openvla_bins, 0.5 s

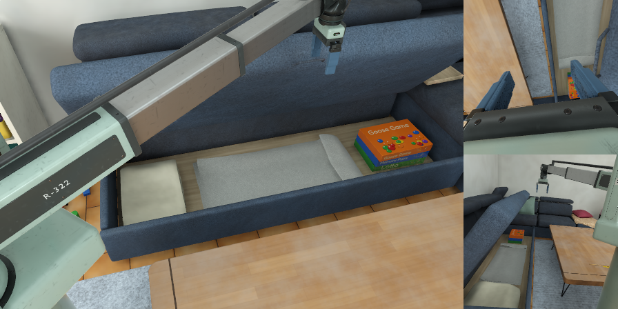R 272 -280 1095, 1 72 70, -25 -67 70, 94. Camera 1485, -1 -72 -70

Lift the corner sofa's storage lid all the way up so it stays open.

128 129 127 128 128 128 255
